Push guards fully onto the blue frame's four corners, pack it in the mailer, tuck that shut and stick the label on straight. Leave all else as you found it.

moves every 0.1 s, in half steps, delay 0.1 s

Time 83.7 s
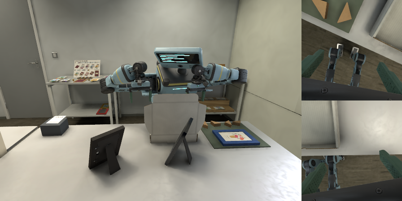C519 R484586493500600499403500475110e423567526 L577593517500600500403501475110e653552527

hold
R500496500 L500496500
R500486500e499486502 L500486500e497500498
R500472500e500472504 L499472502e497492498
R501462503e501466503 L499462502e496484500
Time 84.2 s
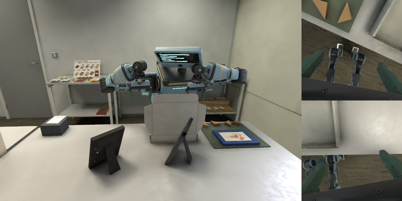C519 R484583493500600499403500475110e423564526 L577590517500600500403500475110e652551526

R501458503e503468499 L500458500498500499500e494480499
R500458500498500499500e503464499 L501458498e496474502
R499458497e501458503 L500458500e497468505
R500462500e501460503 L500464500e498470503
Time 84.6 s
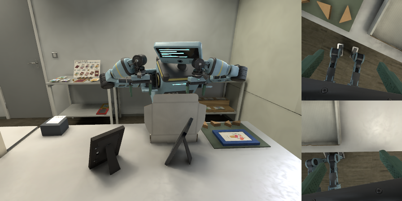C519 R484574494501600498403500475110e424556526 L577581517501600499403501475110e651546527

R500460500e502458501 L500460500e498468503
R500458500e501456503 L500456500e497464505
R500458500e502458501 L500458500e498466503
R500456500e502456501 L500458500e498466503
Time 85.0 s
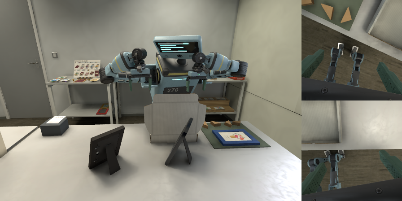C519 R484564494501600498403500475110e424547526 L577571517501600499403501475110e650538528

R500456500e501454503 L500456500e497464505
R500458500e501456503 L500458500e497464505
R500458500e501458503 L500458500e497464505
R500462500e501460503 L500462500e497468505
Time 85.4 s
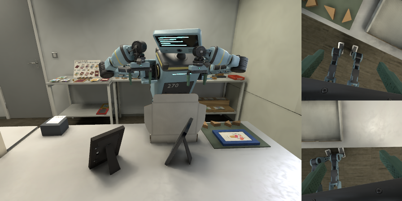C519 R484555494501600498403500475110e424537527 L577562517501600500403501475110e650530529

R500462500e502462501 L500462500e497468505
R500462500e502462501 L500462500e497468505
R501466498e500460504 L498466499e497470505
R501480498502500501500e499466506 L498480499e497480505
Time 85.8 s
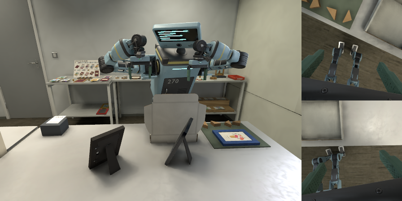C519 R484547494501600498403500475110e424529528 L577554517501600500403501475110e649523530

L501494498502500501500e499496502
Le498506499
hold
hold
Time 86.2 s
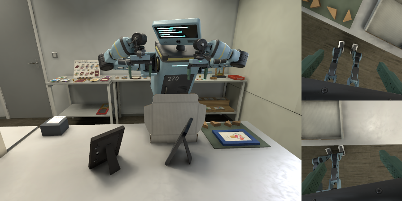C519 R484546493500600499403500475110e424527528 L577553517500600500403500475110e649524530

hold
hold
B500501500
B501505499
B503509497
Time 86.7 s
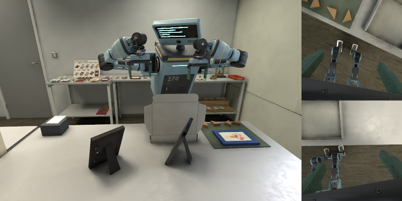C519 R484546493500600499403500475110e425527528 L577553517500600500403501475110e650523530

B504513496
B505516495
B506519494
B507523493
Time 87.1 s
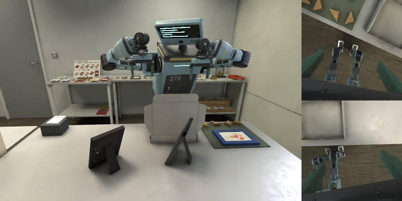C519 R489546494500600499403500476110e431527530 L582553516501600500403501476110e656523528

B508526492
B509529491
B510531490
B510533490
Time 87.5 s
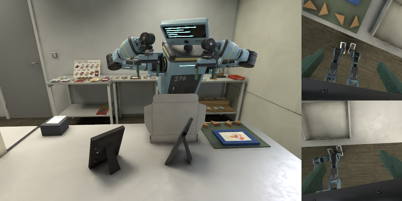C519 R498546495500600499402500479110e442527532 L592553515501600500402501479110e667523525

B510535489
R500500500 B511537488
B512538488
B512538489
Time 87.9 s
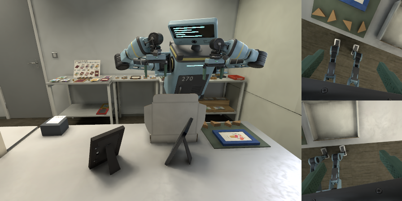C519 R511546497500600499402500482110e456527535 L605553513500600500402500482110e680523520

B512538488
B512538488
B512537488
B511536489
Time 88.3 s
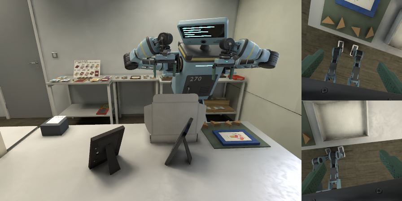C519 R524546497500600499401500486110e471527538 L620553510500600500401500486110e695523515

B511535489
B510534490
B510532490
B509530491
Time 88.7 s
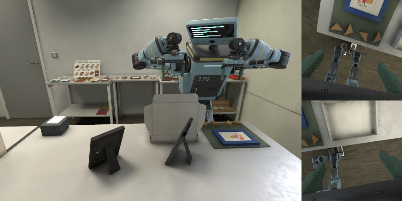C519 R537546497500600499401500489110e484527540 L632553507500600500401500489110e707523510

B508527492
B507523493
B506520493
L497500501 B505517494
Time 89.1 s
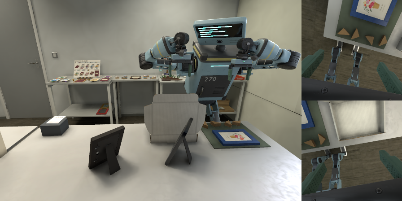C519 R546546497500600499400500491110e494527541 L642553505500600500400500491110e716523506

B504513496
B503509498
B502505499
hold
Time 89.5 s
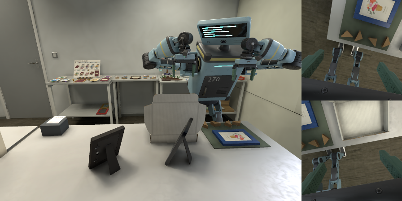C519 R550546497500600499400500492110e498527541 L646553503500600500400500493110e719523504

hold
R512516503500484500500 L498510492500508500497e503494502
R529534505500468500496 L497526477500518500489e507488504
R547552506500450500500 L498544460500530500500e507488504
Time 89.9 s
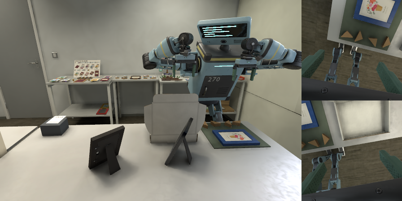C519 R552548497500600499401500484110e498527540 L646555502500600500400500497101e720522504

R558566508501434498497 L494558446500542500492e503508499
R562574508501428498500 L494566439500546500500
R562574508500428500497 L492568438499548502492
R561574510500428500500 L492570438497550501500
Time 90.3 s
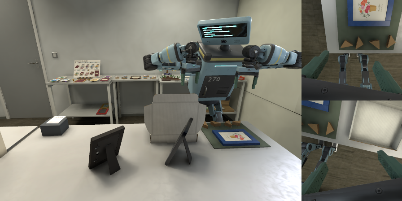C519 R565563499500600500420500440100e501531534 L644568490501600501404500527085e719528503

R563572511501428498497 L492568438498550499492
R564572509501426498500 L491568439498548499500
R562572508501428498497e536524449 L491568439499548502492
R562572508498428499500e538526450 L494568439499550502500
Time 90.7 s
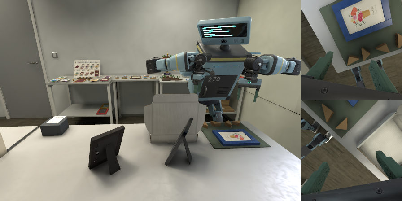C519 R579579500500600500464500407094e507536523 L643583477501600500420500560069e715537502

R564572509498428499497e541532450 L495568437498550499492
R564574509501426498500e548538449 L490568437498550499500
R562572508501428498497e550538453 L490568437498548499492
R562574508500428500500 L492568438498550499500
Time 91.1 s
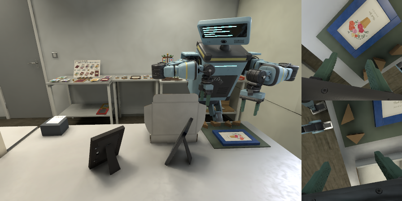C519 R592595502500600501518501402088e518544512 L641598463501600501447500585053e707544501

R564574509498428499500 L493568436499550502492
R564574509499426497500 L492568438499548502500
R560568507499430497496 L493562440498546499497
R549556508500444500500 L494548455498536499500
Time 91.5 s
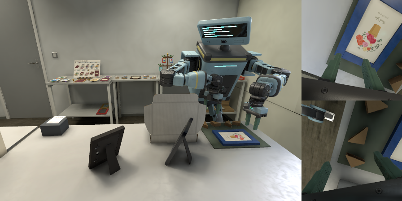C519 R606612504500600500567500426084e531554504 L640613450500600501481499598040e695551502

R535540507500460500500e538516483 L494532471497524501500
R520522502498478499500e519504490 L497514485497512501500
hold
hold
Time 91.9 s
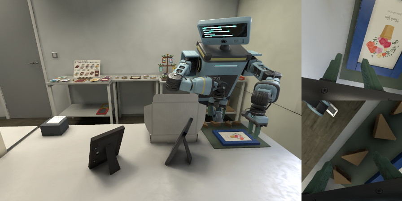C519 R613619505500600500584500445084e537556501 L639619444500600500496500600040e689553503

hold
hold
hold
R499522490 L499522509500500500497
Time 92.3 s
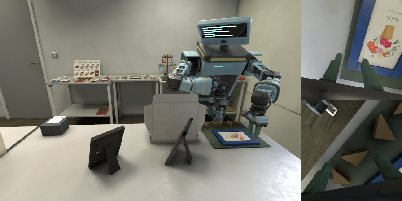C519 R613619505500600499584500445084e536556501 L639619444500600500496500600040e689553503

R498546483 L502544517500500500497
R500554488 L502552513
R500548496500500500495 L502540504500500500496
R501532498 L499526502
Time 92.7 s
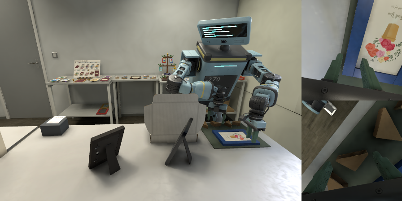C519 R613629502500600500584500445079e537561503 L639628447500600500496500600033e690558504

R500514500 L500512500
R500504500
L500502500
hold
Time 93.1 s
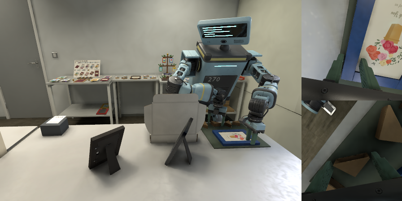C519 R613631503500600500584500445079e537562503 L639629447500600500496500600033e689559504

R500498500501500498484 L500502500500500500482
hold
R500500500
hold
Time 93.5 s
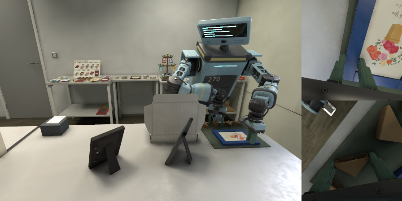C519 R613631503500600500584500445068e537562503 L639629447500600500496500600026e689559504

L500502500500500500500
R500500500500500500495
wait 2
Re505484491
Re511462481 Le498494499
Re515448479
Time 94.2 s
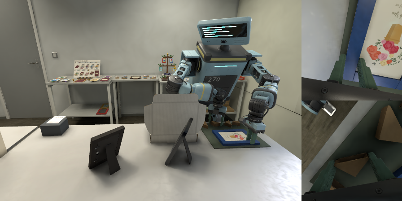C519 R613631503500600500584500445068e538558501 L639629447500600500496500600026e689558504

Re520442477
R498502499e522442478
R500502500502500501500e525442480
Re529442482
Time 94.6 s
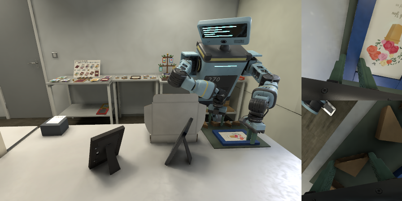C519 R613631503500600500584500445068e542545497 L639629447500600500496500600026e689558504

R497502501e535440483
Re536446486
Re526464492
hold
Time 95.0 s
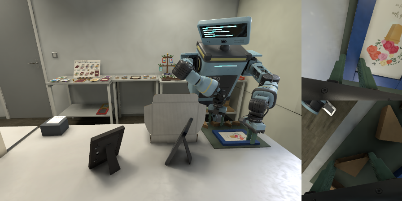C519 R613631503501600500584500445068e548534494 L639629447500600500496500600026e689558504

hold
R500490500
R498476499 L500500500
R500462493 L500498500497500501500
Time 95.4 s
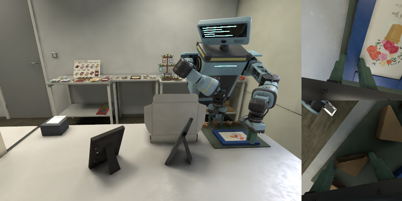C519 R612629503500600500584500445068e548532494 L639629447500600500496500600026e689558504

R498458483500502500500
R495466460 L503496499497500501500
R491478432500504500500 L505496499497500501500
R486490404500508500500 L513496498
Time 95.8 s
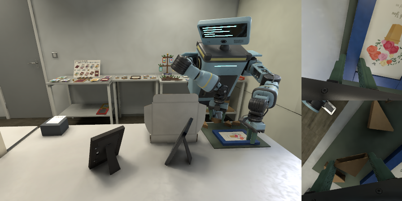C519 R611621494500600500583500444068e545528496 L640629447500600498495502600026e691557503

R486500385500510500500e497500501 L516498500
R483504377498508499500e509506496 L521498500498500499500
R484504375497508501500 L521496500
R483504377497508501500 L518498501
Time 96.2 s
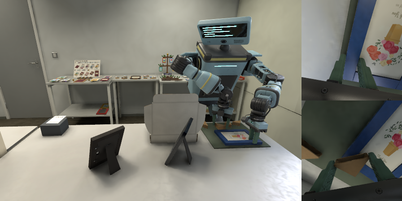C519 R608621468500600500579500438068e546529495 L644628447500600497496503600026e696557503

R482504376500508500500 L511500502
R481504381498508499500e539530485 L504500500
R484508389497508501500e551530483
R488520417497506501500e546534488
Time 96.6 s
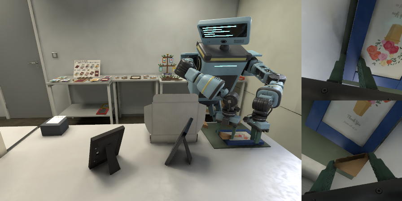C519 R603622443500600501575500434068e554536492 L645628447500600497495503600026e698557503

R494534450498504499500e535538492
R498540476e525532496
R500538493
R500524500499500502500
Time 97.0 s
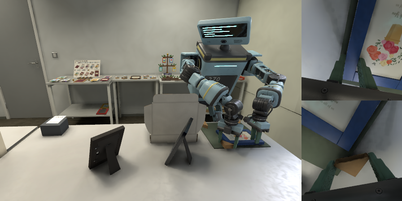C519 R603630436500600500574500432068e559543492 L645628447500600497496503600026e698557503

R501514503
R500508500
hold
hold
hold
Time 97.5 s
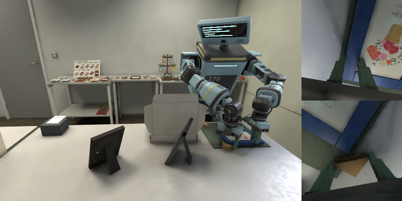C519 R602631436500600500574500432068e560544492 L645628447500600497496503600026e698557503

hold
L501500498
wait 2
R501508503
hold
R503506506 L501500498
R506504510
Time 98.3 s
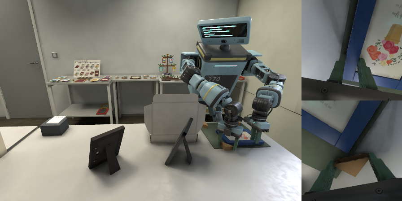C519 R603631436500600499574500432068e560543492 L645629447500600497496503600026e698557503

R506504513
R506502513 L500500500500500500500
R506502513
R506502513
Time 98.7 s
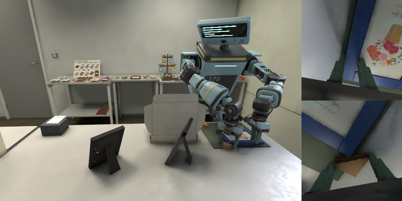C519 R604631438500600500574500432068e559543492 L646629447500600498496502600026e698557503

R506500510
R507500511
R508500509
R508500509
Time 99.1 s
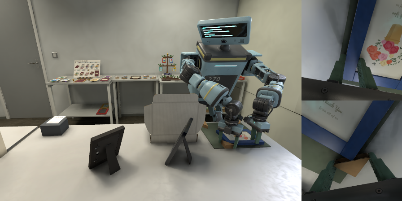C519 R605631440500600500574500432068e559542492 L646629447500600498496502600026e698557503

R508500509 L498500499500500500500
R508500509
R507500508
R507500508
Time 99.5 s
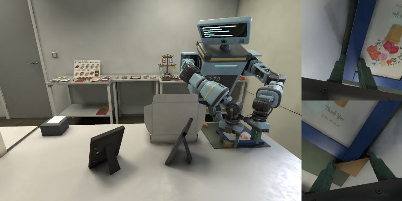C519 R607631442500600500574500432069e558542492 L645629447500600498496502600026e697557503

R508500507
R506500506
R504500505
hold
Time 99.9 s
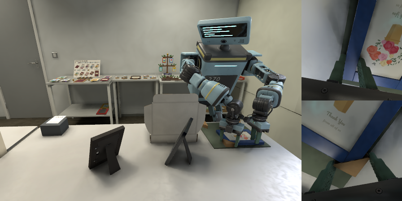C519 R608631443500600500574500432069e559542492 L645629447500600498496502600026e697557503

hold
R500500500500500500510 L500500500500500500514
hold
hold
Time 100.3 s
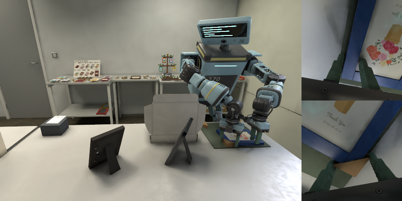C519 R608631443500600500574500432079e559542492 L645629447500600498496502600040e697557503

hold
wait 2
L500496500
R500492500 L501482498
R500482500 L502470501500498500503
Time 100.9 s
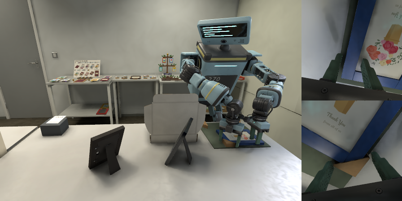C519 R608630443500600500574500432079e558541492 L645627447500600498496502600040e698556503

R500470500 L497464512499496502500
R500466504500502500497e494474499 L493466528501492503507
R503466515500510500500 L487476555501484505500e545488498
R506470529502520501491 L479486580502476508510e554496503
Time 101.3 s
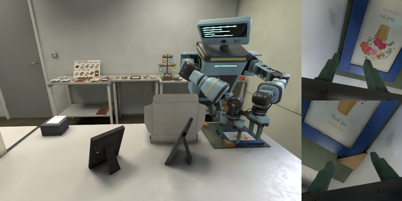C519 R609623445500600499571500430076e556536492 L644620453498600497489502599050e705553502

R508478546502532501500 L475492599501472510500e554504506
R511486564500542500489 L472498613500468512510e551510509
R513490577500552500500 L471498617500466512500
R515492582502556501489 L471498617500466512510
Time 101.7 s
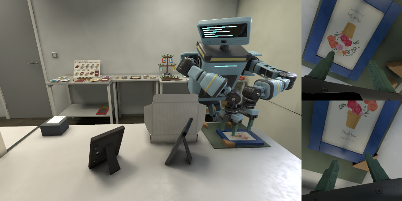C519 R611620458500600499548499412056e552530493 L638619475492600495467502594070e716555504

R515494582502558501500e490474506 L469498616498466511500
R515496578502556501496e495476504 L471498610499468509504
R511496562502544501500e498480503 L478498589500474507500
R506498541500528500500 L485500561499480506500
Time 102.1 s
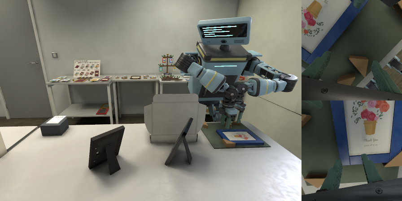C519 R614619474500600500511500401040e551525494 L633619498487599491446501584084e718559506

R505498519500514500500 L491500532
L496500511502498501500
R500500500 L500500500
hold
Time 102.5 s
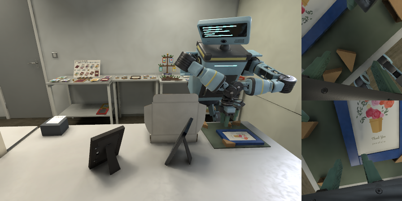C519 R615618476500600500505500400040e551524494 L632618502486598490442500582084e717561506

R500504500500500500497
R501524498500502500500
R502546497
R502550497
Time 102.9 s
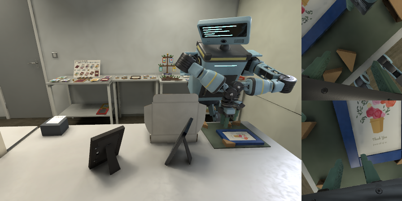C519 R615624476500600500504500400037e552528493 L632619502486598490442500582084e717561506

R501542498500500500496
R500526500
R502512501
Re496510500
